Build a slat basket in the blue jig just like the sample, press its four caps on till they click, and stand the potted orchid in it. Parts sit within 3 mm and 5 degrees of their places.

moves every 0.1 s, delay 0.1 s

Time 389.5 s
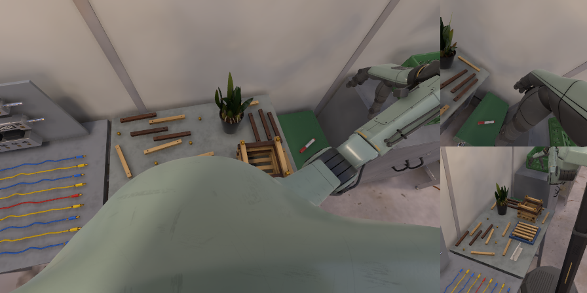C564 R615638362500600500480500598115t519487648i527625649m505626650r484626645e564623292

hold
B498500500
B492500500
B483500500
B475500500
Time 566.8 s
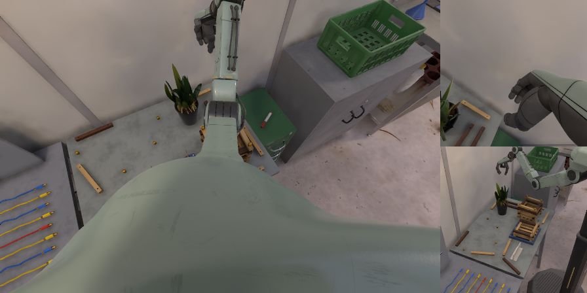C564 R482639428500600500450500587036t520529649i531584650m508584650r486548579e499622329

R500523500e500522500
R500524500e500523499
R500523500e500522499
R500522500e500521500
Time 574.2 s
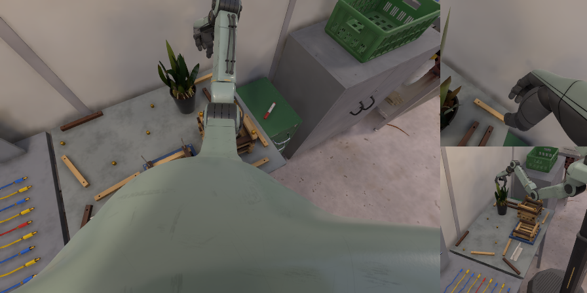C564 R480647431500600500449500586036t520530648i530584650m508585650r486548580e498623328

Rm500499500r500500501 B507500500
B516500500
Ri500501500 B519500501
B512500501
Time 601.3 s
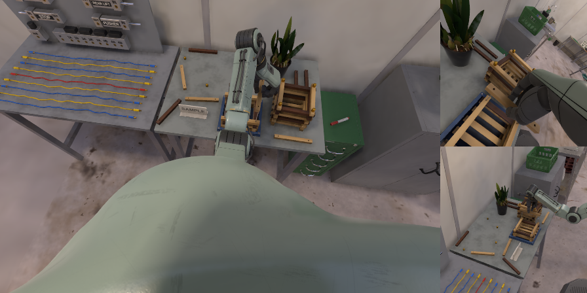C564 R539672399483598503598517494012t521543648i528576649m504573648r486549580e506638314

hold
R500501499500498498500
R499503499500497495500
R498505499500497494500
R498505499500497494500
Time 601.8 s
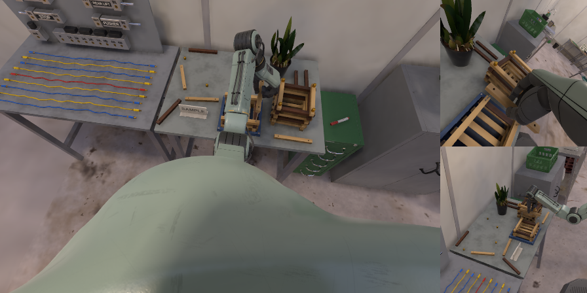C564 R539673399485599503599515496012t521543648i528576649m504573648r486549580e505639313

R499506498499497495500
R499508499500498496500
R500509499500499498500
R500509500
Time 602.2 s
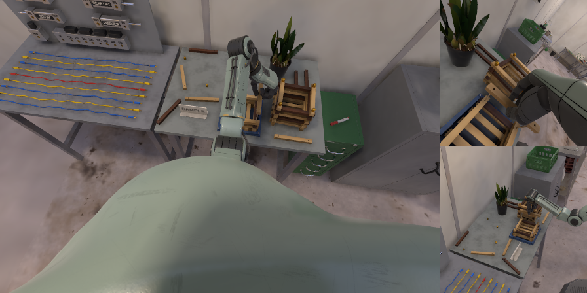C564 R539676399494600502600506500012t521543648i528576649m504573648r486549580e503641311

R500505500
hold
hold
R500513500
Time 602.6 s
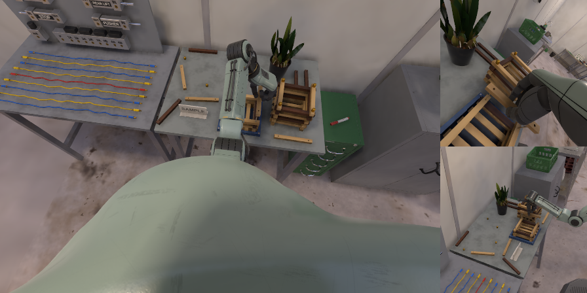C564 R539678398494600502600506501012t521543648i528576649m504573648r486549580e502642310

R500526500
R500532500
R500530500
R500523500
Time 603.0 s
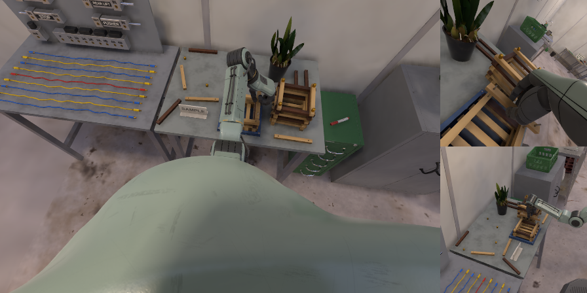C564 R539688398494600501600506501012t521543648i528576649m504573648r486549580e502643309

R499514500
R499506499
hold
R500500500
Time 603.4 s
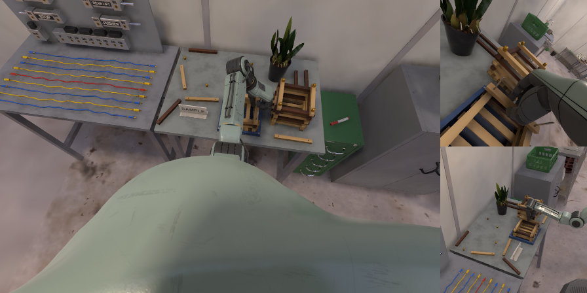C564 R539695398494600502600506500012t521543648i528576649m504573648r486549580e502644308

hold
Rt501512496i500493498m501494498
Rt500504499i500497499m500498499
Rt500499500i500501500m500501500
hold
Rt500499500i500501500m500501500
Ri500501500m500501500
Rt500497500i500503500m499503500
Rt499490500i500507500m500508501
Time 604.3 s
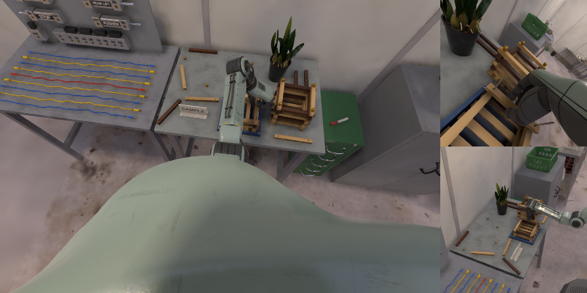C564 R539695398494600502600506501017t521541648i528579650m504576648r486549580e502644308

Rt499488500i501507500m502509501
Ri502504500m503507501
Rt499495500m504502501
Ri502499500
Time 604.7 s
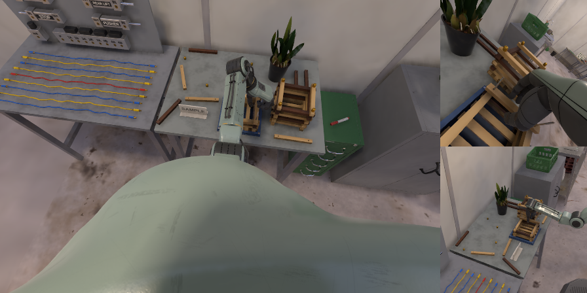C564 R539695398494600502600506501036t520530648i529586650m506585649r486549580e502644308

Ri501498500
hold
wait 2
R500497500
R499484500500499500500
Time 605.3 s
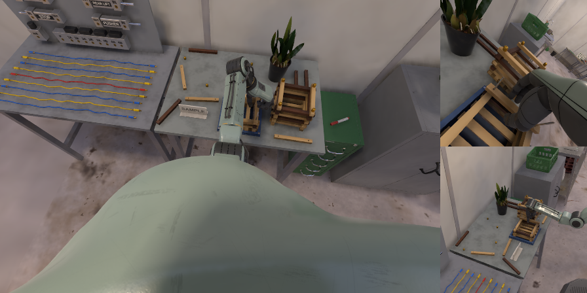C564 R539695398494600502600506501036t520529648i531584650m508584650r486549580e502644308

R495471500500497500500
R480468499500490500500
R465473498500482499500
R455487497500477499500
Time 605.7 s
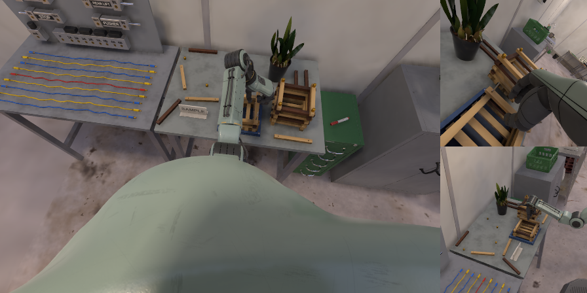C564 R535684398494600502600506508036t520529648i531584650m508584650r486549580e500645307

R450499497500474499500
R450505499501473499500
R451506503501473499500
R453506508500473500500
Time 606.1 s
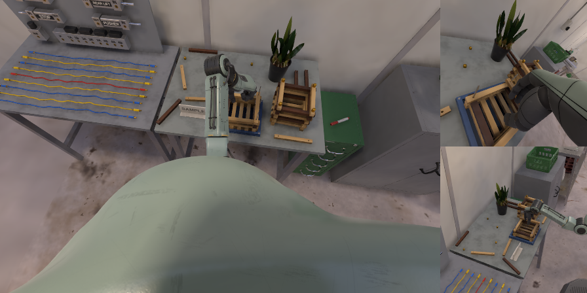C564 R515682397496600501590503544036t520529648i531584650m508584650r486549580e494651298

R455506513500473500500
R457506518501473500500
R459506523501473500500
R462506529501473500500
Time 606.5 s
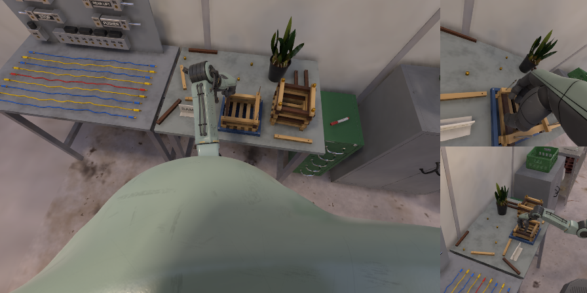C564 R497684401498600499568502573036t520529648i531584650m508584650r486549580e489653295

R464506534501473500500
R465510535501473500500
R468514534501475500500
R475520527502481500500
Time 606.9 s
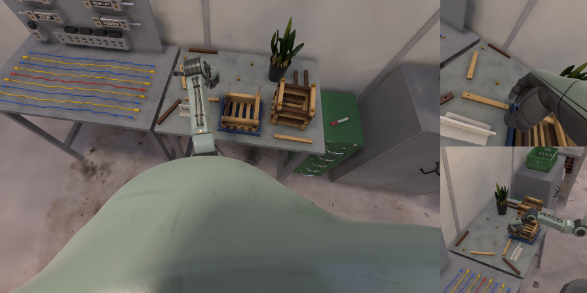C564 R478688416500600499528501596036t520529648i531584650m508584650r486549580e486647303

R483525519502486501500
R490529512501491501500
R495530507501495501500
R498526503
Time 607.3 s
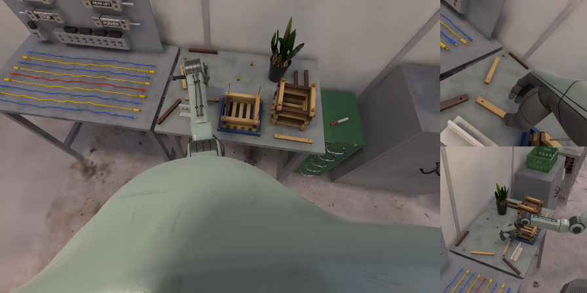C564 R469698425501600499505501600036t520529648i531584650m508584650r486549580e485642310

R500520501
R501510501
R501503500
hold
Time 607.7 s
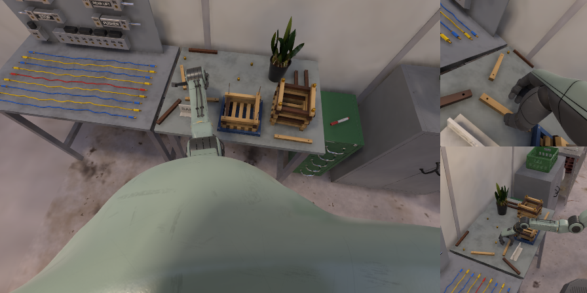C564 R469707426500600500503500600036t520529648i531584650m508584650r486549580e485641311

hold
hold
R501510500
R501520499
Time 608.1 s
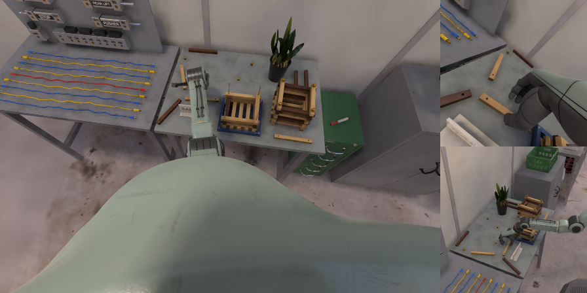C564 R469707426500600500503500600036t520529648i531584650m508584650r486549580e485641311

R501522500
R500519500
R500511500
hold
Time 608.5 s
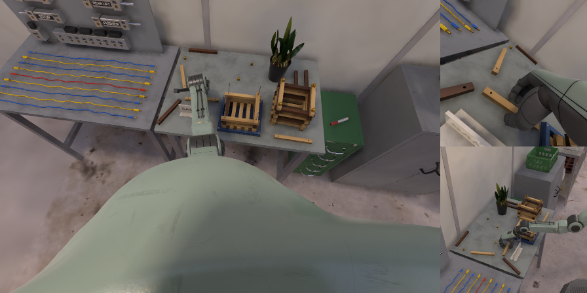C564 R469715426500600500503500600036t520529648i531584650m508584650r486549580e485640312

hold
hold
Rt501507500i497496500m498496500
Rt500510500i498492498m498492497
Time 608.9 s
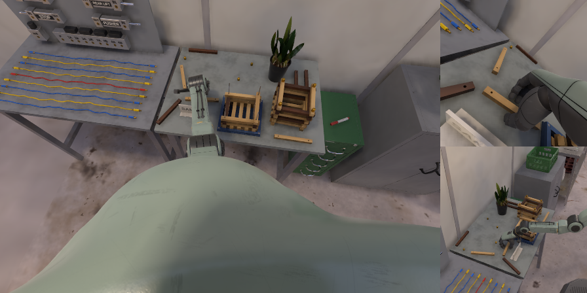C564 R469716426500600500503500600036t520529648i531584650m508584650r486549580e485640312

Rt501513498i498492498m498492497
Rt501514498i500492498m499492497
Rt502514497i500492497m500492496
Rt502513497i500492497m500492496
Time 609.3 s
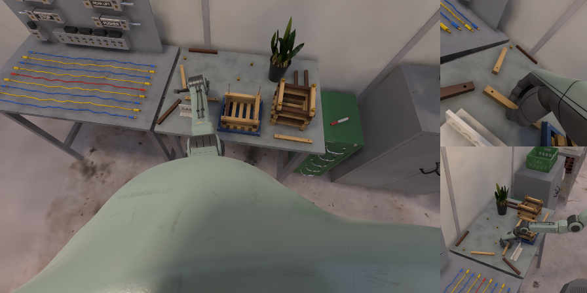C564 R469716426500600500503500600015t521541647i529575648m505575647r486549580e485640312

Rt501516495
Rm500492496
hold
Rt500516495i499493498
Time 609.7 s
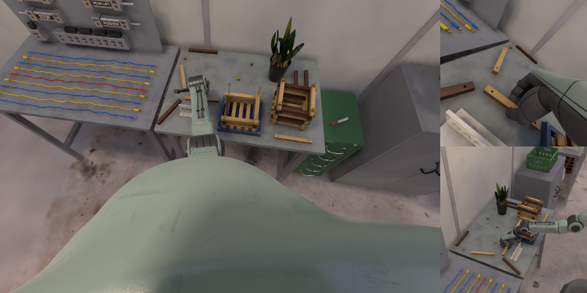C564 R469716426500600500503500600013t521542648i529574647m505573646r486549580e485640312

hold
hold
R500486500500493500500
R500470500500486499500
R500456501500480499500
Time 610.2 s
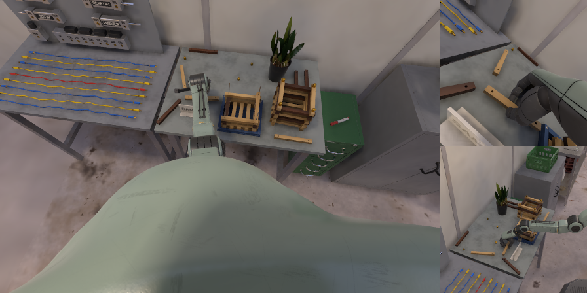C564 R469712425500600500496500600013t521542648i528574647m505573645r486549580e486641311

R500449500499476500500
R501446500498474500500
R501447500498474500500
R504451498498474500500
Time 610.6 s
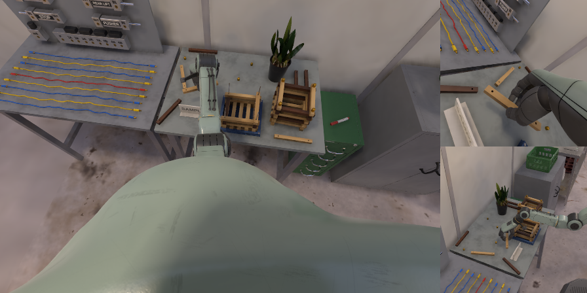C564 R469694425502600499466501594013t521542648i528574647m505573645r486549580e490640313

R509458494498474500500
R516466488498473500500
R523475482498473500500
R530485477498474500500
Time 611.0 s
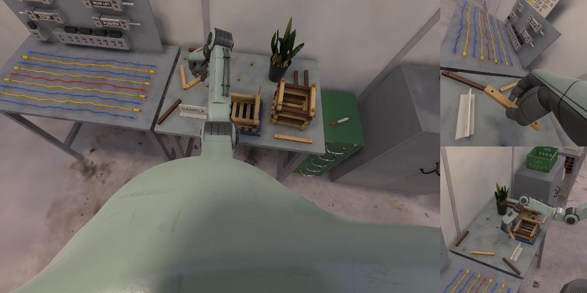C564 R475674421503600499428503570013t521542648i528574647m505573645r486549580e495634320

R536493473498474500500
R540498470498473500500
R540500470498474500500
R536501472498477500500
